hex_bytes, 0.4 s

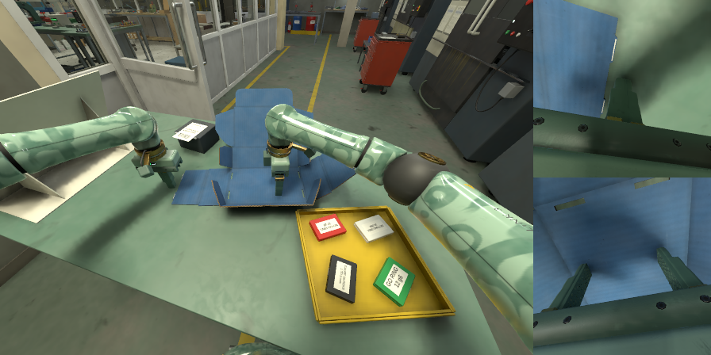R 36 426 398, 0 100 0, 2 0 -100, 90. L -308 426 384, 0 100 0, -100 0 -2, 0. Base. Head 0 46. Camera 441, 0 72 70, 100 0 0

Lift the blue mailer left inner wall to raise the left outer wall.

8008008008008008002E87FD75982F800800800FF0800800800800800
